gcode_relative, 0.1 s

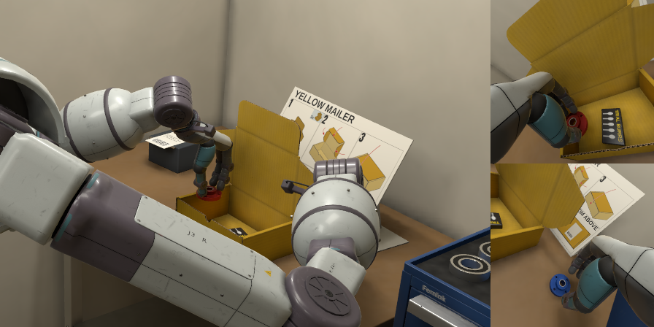R 830 -167 70, 1 0 -100, 92 39 1, 44, tips 22 25 154, 30 90 155, 6 90 155. L 766 170 119, 2 0 -100, -97 -23 -2, 34, tips 20 -30 153, 31 -82 155, 5 -87 154. Base. Camera -324 -1127 873, 63 68 -38, 75 -65 7

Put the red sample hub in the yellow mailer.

T1 G91 G1 X0.0 Y0.0 Z0.0 A0.0 B0.0 C0.0 S44.1
T2 G91 G1 X4.1 Y-0.5 Z-15.7 A0.1 B0.0 C-0.7 S18.8
